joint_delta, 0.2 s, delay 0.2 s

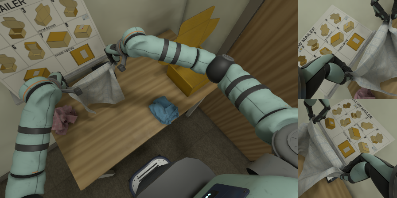R joints 57 36 -44 83 65 -75 51, 607 -123 370, 11 4 -99, 94 31 11, 0, tips 13 30 105, 18 41 105, 4 43 107. L joints 54 24 -33 81 54 -87 56, 610 91 369, 11 -2 -99, -97 22 -12, 0, tips 10 -33 104, 18 -39 105, 3 -42 105. Torso joints 446. Base. Camera 196 24 897, 32 -28 -91, -60 -80 3

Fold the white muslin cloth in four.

R523467498413480547453500t506541474i497472483m501484490 L528484498412482576445500t508463476i496525483m501513492 B500500500
